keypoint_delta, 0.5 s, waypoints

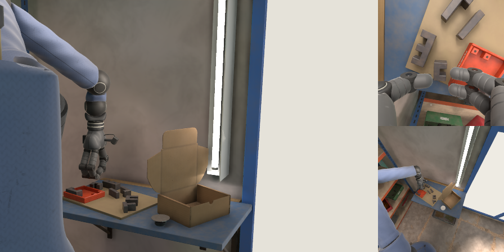R -331 456 1503, 0 100 0, -24 0 -97, 27, tips 0 -25 158, 15 24 160, -15 24 160. Base. Camera 516, 1 17 99, 100 -3 0

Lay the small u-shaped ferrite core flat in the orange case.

R500529500499501497501501506t500500500i500500500m500500500 B500500500
